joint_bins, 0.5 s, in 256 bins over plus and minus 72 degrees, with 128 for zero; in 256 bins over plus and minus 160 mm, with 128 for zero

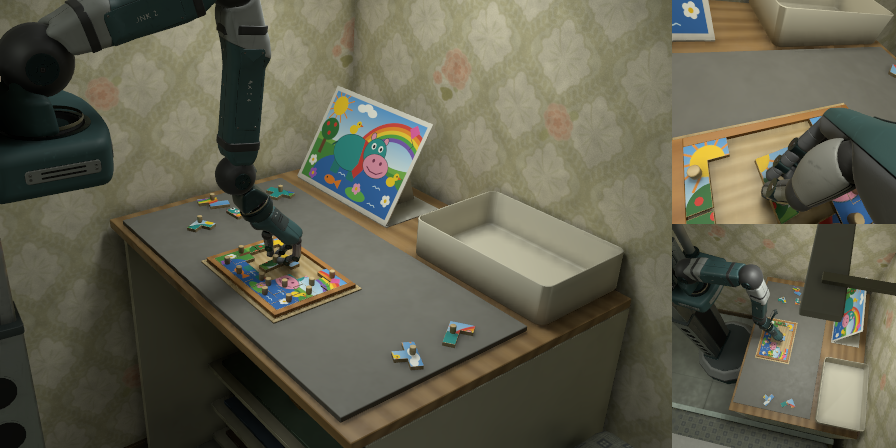R joints 1 66 121 -35 47, 481 26 45, 3 44 -90, 75 -60 -28, 4, tips 16 33 125, 21 48 125, 4 57 124. Torso joints 808. Camera -152 -1271 850, 46 77 -45, 86 -50 2

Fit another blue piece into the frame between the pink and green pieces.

127 121 135 122 110 72 127 123 127 128 141 128 128 134 128 128
